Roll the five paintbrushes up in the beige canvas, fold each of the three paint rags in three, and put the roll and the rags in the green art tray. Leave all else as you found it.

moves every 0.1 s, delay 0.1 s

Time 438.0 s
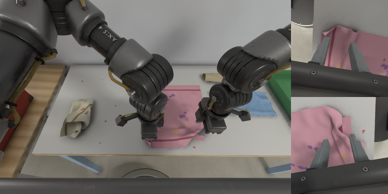C555 R551626299496600500500500400040e596515316 L503626294504600500500500600039e456526322 E500555

hold
R501500501
hold
hold
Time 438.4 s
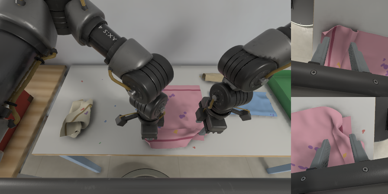C555 R551626299496600500500500400040e595514315 L503626294504600500500500600039e455526322 E500555

hold
L499500500
hold
hold
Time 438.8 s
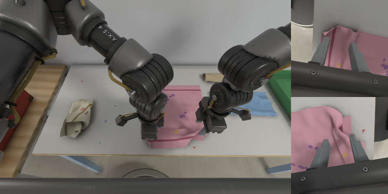C555 R551626299496600500500500400040e595513315 L502626294504600500500500600039e455526322 E500555

hold
hold
R503501512500500499500e511508499 L502500514500500501500e497497500
R506502524e523517497 L503501528e493498501
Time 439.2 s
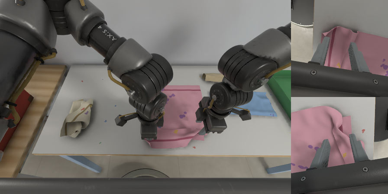C555 R551626299496600500500500400040e595513315 L503626294504600500500500600039e455526322 E500555

R509503532500500499500e529524496 L503502537e490500501
R509503532500500499500e526524496 L504503538500500501500
R509503531e518517496 L503503537
R508502532501500499500e509511498 L503502537
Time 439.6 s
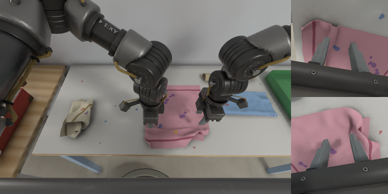C555 R554627311497600499500499400040e605521314 L504627308502600500500500600039e452525322 E500555

R508502532501500499500e507512499 L503502536500500501500
R508502532e508513499 L503502537
R508503532500500499500 L503503537
R508504531 L503503536501500501500
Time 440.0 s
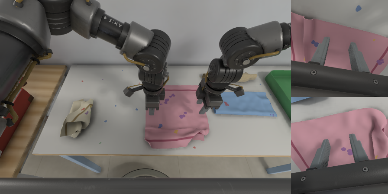C555 R558628325499600499500499400040e609527313 L505628324501600499500501600039e451527323 E500555

R504507526 L502508529
R502512520 L501513522
R500515516 L500516517
R500515515 L500514515
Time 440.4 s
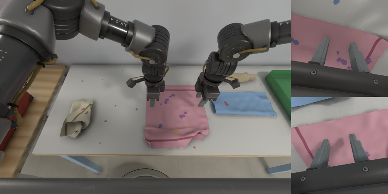C555 R559632334499600499501499400040e608530315 L506632334500600500501500600039e454531323 E500555

R500510510 L500510509
L500504504
hold
hold
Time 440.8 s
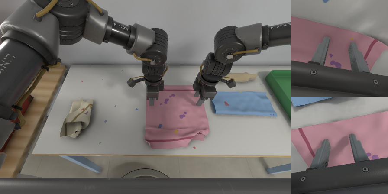C555 R559635336499600500501500400040e607532316 L505634336500600500500500600039e454533323 E500555

hold
hold
hold
L501500500
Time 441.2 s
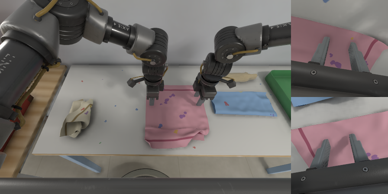C555 R559635336499600500501500400040e607532316 L506634336500600500500500600039e454533323 E500555

hold
hold
hold
R500502500 L500502499
R501505499 L501504499
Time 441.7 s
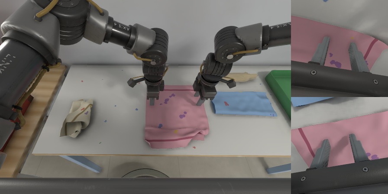C555 R559635336499600500501500400040e607532316 L506634336500600500500500600039e454533323 E500555

R502507498 L501506498
R502507498 L501507499
R501506498 L501507498
R501506499 L501506499
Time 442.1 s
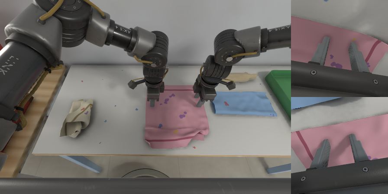C555 R560638336499600500501500400040e607534316 L506637336500600500500500600039e455535324 E500555

hold
L500502500
hold
hold
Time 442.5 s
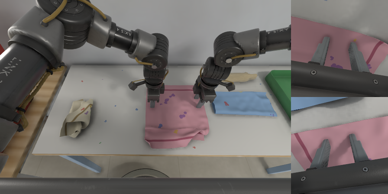C555 R560639336499600500501500400040e607535316 L506638336500600500500500600039e456536324 E500555

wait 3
R500501499 L500501499
R500502499 L500502499
R500503500 L500503500
R500504500 L500503500
R500504500 L500504500
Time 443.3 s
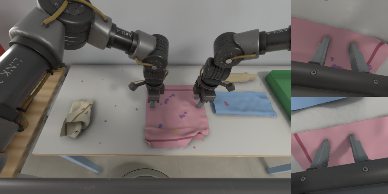C555 R560639336499600500501500400040e607535316 L507639336500600500500500600040e456537324 E500555

L500504500
hold
R500503500500500500495 L500504500500500500495
hold
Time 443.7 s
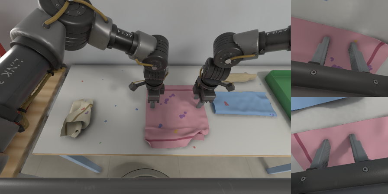C555 R560639336500600500501500400040e607536317 L507639336500600500500500600039e456537324 E500555

hold
L499503501
R500504500499500500496 L499503501500499500495
hold
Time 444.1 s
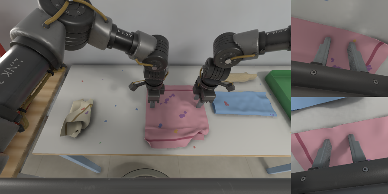C555 R560639336500600500501500400031e607535317 L507639336500600500500500600030e456537324 E500555

R500503500500500500495 L500503501500500500497
hold
R500503500500500500496 L500503500500500500495
hold
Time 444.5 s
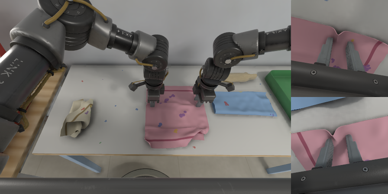C555 R560639336500600500500500400023e607535317 L507639336500600500500500600023e456537324 E500555

R500504500500500500496 L500503500500500500496
hold
R500503500499500500495 L500504501499500500495
hold
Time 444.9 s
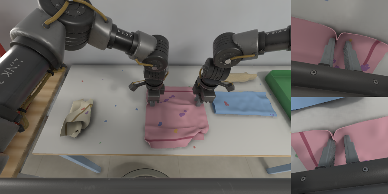C555 R560639336500600500500500400014e607536317 L507639336500600500500500600014e456537324 E500555

R500503501500500500496 L499503501500500500496
hold
R501504500500500500497 L500504500500500500497
hold
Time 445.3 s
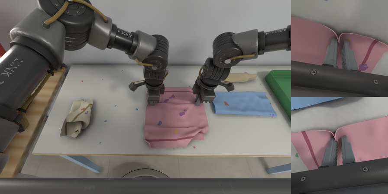C555 R560639336500600500500500400007e607535317 L507639336500600500500500600007e456537324 E500555

R501503500499500500497 L500503501500500500497
hold
L499503501
hold
R501504499500501500497 L500504501500500500497
